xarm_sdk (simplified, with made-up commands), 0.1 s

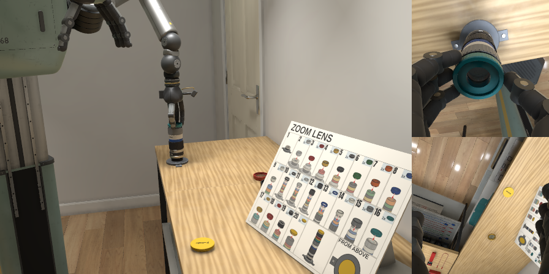R 515 45 1348, 0 0 -100, 0 100 0, 126, tips 0 -75 145, 23 74 147, 0 74 147, -23 74 147. L 87 550 1013, 0 0 -100, 69 -72 0, 55, tips 0 35 145, 23 -29 146, 0 -38 147, -23 -30 146. Base. Camera 1449 -395 1363, -76 61 -24, 64 77 -5
right.set_servo_cartesian([514.6, 45.2, 1348.2, -179.9, -0.1, 180.0])
right.set_gripper_position(850)
right.move_thumb(0.0, -75.3, 145.1)
right.move_index(23.0, 73.6, 146.7)
right.move_middle(0.0, 73.6, 146.7)
right.move_ring(-23.0, 73.6, 146.7)
left.set_servo_cartesian([87.1, 549.7, 1012.9, 180.0, 0.0, 43.7])
left.set_gripper_position(370)
left.move_thumb(0.0, 34.9, 144.8)
left.move_index(23.0, -28.8, 145.8)
left.move_middle(0.0, -37.7, 147.0)
left.move_ring(-23.0, -30.1, 146.2)
base.move(0.0, 0.0, 0.0)

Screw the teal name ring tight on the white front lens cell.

right.set_servo_cartesian([514.4, 45.1, 1348.2, -179.9, -0.1, 180.0])
left.set_servo_cartesian([87.4, 550.2, 1013.0, 180.0, 0.1, 66.2])
left.set_gripper_position(440)
left.move_thumb(0.0, 41.9, 144.8)
left.move_index(23.0, -37.8, 145.8)
left.move_middle(0.0, -44.7, 147.0)
left.move_ring(-23.0, -39.1, 146.2)
base.move(0.1, 0.0, 0.0)
